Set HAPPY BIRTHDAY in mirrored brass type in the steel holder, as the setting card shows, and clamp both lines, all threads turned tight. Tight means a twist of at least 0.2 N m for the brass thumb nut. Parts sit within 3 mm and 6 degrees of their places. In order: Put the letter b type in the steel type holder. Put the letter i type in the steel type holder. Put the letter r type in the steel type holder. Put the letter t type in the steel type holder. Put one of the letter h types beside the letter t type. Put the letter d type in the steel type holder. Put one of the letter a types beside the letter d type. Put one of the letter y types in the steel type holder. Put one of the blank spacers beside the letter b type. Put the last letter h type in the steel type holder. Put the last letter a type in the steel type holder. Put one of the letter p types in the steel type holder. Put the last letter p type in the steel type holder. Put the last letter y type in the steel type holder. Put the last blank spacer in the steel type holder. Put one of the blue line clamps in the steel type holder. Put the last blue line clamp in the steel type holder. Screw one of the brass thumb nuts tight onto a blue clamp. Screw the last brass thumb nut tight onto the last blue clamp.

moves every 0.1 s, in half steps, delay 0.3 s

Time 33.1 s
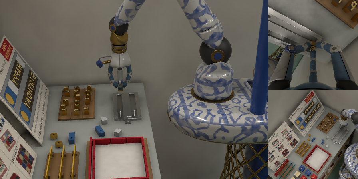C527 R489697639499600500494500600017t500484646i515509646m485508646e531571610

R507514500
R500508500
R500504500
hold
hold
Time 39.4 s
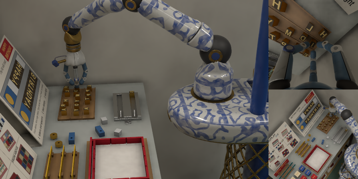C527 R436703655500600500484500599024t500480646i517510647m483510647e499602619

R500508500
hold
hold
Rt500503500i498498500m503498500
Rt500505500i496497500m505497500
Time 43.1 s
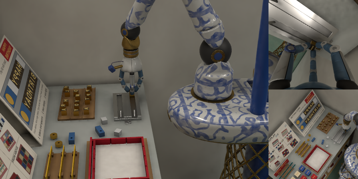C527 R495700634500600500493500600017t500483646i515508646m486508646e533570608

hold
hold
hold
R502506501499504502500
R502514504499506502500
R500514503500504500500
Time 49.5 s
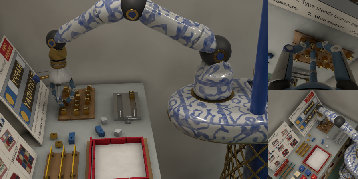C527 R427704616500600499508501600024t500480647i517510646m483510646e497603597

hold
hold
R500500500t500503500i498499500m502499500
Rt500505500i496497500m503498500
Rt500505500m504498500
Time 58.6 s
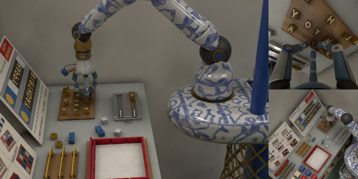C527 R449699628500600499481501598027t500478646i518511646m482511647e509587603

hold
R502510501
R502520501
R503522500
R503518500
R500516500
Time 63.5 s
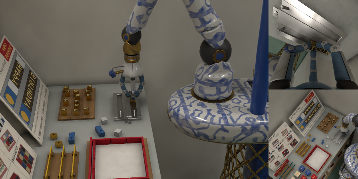C527 R496703626500600500500500600017t500484646i516508646m487508646e532570604

R500508500t500505498i491496496m507497497
R500506500t500502499i497499499m503499499
R500502503t500499500i501500500m499500500
Rt500498500i501501500m499501500
Rt500498500i502501500m498501500
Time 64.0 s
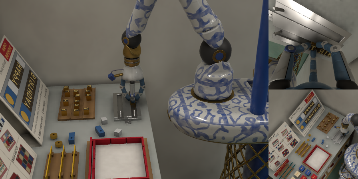C527 R496705626500600500502500600018t500484646i516509646m486508646e530572605

R500502500t500498500i502502500m498502500
Rt500497500i504502500m497503500
Ri504503501m496503501
Ri504503501m496503501
Ri504502501
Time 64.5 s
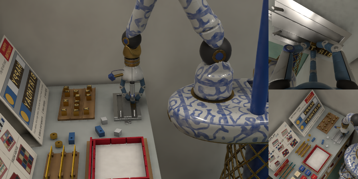C527 R496705626500600500502500600024t500479646i518510645m484509646e530572605

Ri504502501
R500500503500498500500m497502501
R499498504500496500500
R499498509500496500500
R499500512500494500500i499500500
R499500512500494500500i497499500m500499500
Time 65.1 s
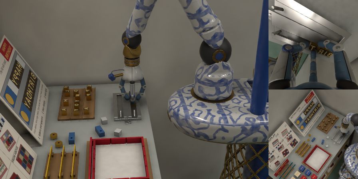C527 R496705627500600500500500600031t500479646i523512646m480512647e530572605

R498500513500496500500
R498500513500496500500i498499500
R499500512500494500500
R500500507
Rm500501500
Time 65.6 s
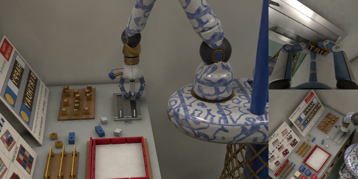C527 R495705630500600500496500600029t500478646i520511646m480511646e529572607

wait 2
R501496496t500503499
R500492493
R501482496
R496472499t500501500i499500500m501499500
R482464497t500501500i496498499m504497499
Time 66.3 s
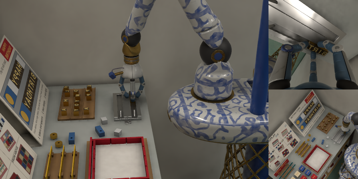C527 R495704630500600500494500600029t500478646i520511646m480512647e530572607

R465464497t500499501i499500500m501499500
R441476497t500501500i497498499m503498499
R420492494t500499501i501501501m499501501
R409500493
R404502493
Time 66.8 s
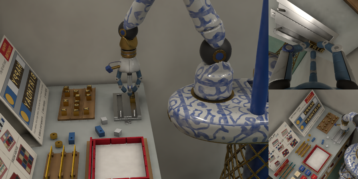C527 R489696630500600500494500600025t500479646i518510646m482510646e532570605

R404502493m499500500
R404502493
R401500493
R403500494
R409502493
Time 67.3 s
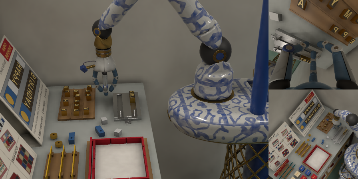C527 R464697628501600500494500600027t500479647i518511647m482511647e517580602

R411502493
R423502494
R436502496
R452506498500502503500
R470510498
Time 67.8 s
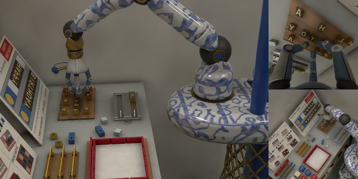C527 R438697626501600499494501600027t500479647i518511647m481511647e503595602

R484510498
R494510501
hold
hold
hold
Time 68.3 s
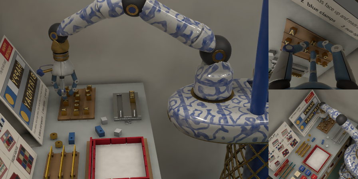C527 R428700625500600500495501600027t500479647i518511647m481511647e498601603

R501510498500498500500
R501520498
R500522500
R500520500
R500516500
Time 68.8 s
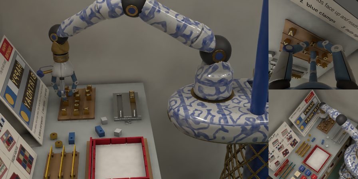C527 R429702625500600499494501600027t500479647i518511647m481511647e498602603

R500512500
R500508500
hold
hold
Rt500503500i497498500m503499500
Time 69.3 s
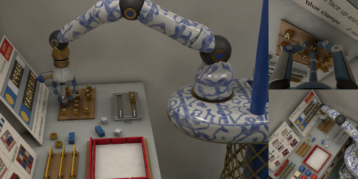C527 R428706625500600499494501600027t500479647i518511647m481511647e496604603

Rt500506500i495497500m505498500
Rm505497500
Rt500506500m501499500
Rt500502499i498499499m502499499
Rt500504498i493497497m506497497
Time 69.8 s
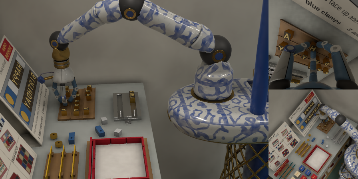C527 R428706625500600499494501600020t500484647i516509648m484509647e496604603

Rt500507496i489494494m511494494
Rt500509495i487493493m513493493
Rt500508496
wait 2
R502482501
R504466501
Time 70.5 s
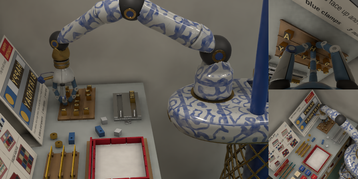C527 R428706625500600499494501600017t500485646i515508647m485509646e496604603

R514454498
R528454498
R553468499
R576488498
R591498497
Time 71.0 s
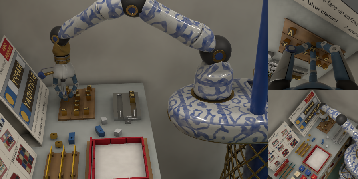C527 R432697625500600500494500600017t500485646i515508647m485509646e501597602

R600502495
R601502496
R601500496
R603500498
R603502498
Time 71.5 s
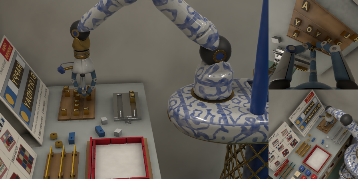C527 R454696624499600500494500600017t500485646i515508647m485509646e516581600

R600502495
R592502495
R581504497
R567508499498500499500
R546514498m513495494
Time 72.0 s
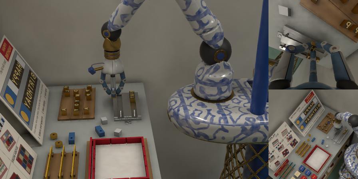C527 R482697623499600500494500600017t500485646i515508647m485509646e532571602

R526518499
R513516499
R504510501
R500504500
R500502500
